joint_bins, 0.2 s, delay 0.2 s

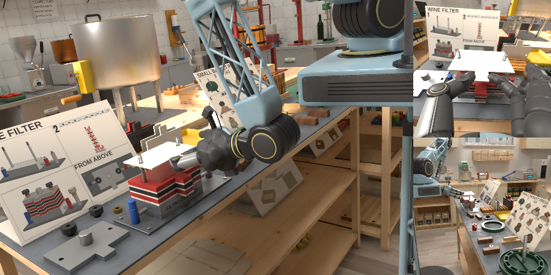R joints -53 58 21 134 73 -93 95, 437 351 151, 95 -13 -29, -13 -99 0, 25, tips 0 -26 175, 30 100 175, 0 22 177, -30 94 176. Torso joints 659. Base. Camera -110 1036 472, 54 -79 -30, -84 -52 -13

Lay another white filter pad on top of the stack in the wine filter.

128 130 127 127 127 128 129 18 128 128 128 128 128 128 128 128 128 128 128 128 128 128 128 128
